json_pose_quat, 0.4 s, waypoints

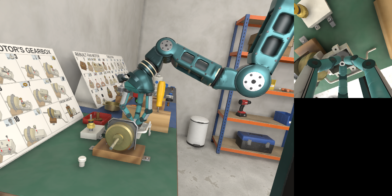R 466 -34 880, 1 2 -100, -90 -43 -2, 9, tips 0 -14 151, 10 6 151, -11 6 151. Camera 408 562 1077, 5 -98 -20, -99 -7 13
{"arm": {"position": [0.466, -0.034, 0.880], "rotation": [0.013, -0.846, 0.532, 0.000], "gripper": 0.009, "thumb": [0.000, -0.014, 0.151], "index": [0.010, 0.006, 0.151], "middle": [-0.011, 0.006, 0.151]}}

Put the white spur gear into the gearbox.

{"arm": {"position": [0.466, -0.034, 0.881], "gripper": 0.017, "thumb": [0.000, -0.019, 0.152], "index": [0.015, 0.009, 0.151], "middle": [-0.016, 0.009, 0.151]}}
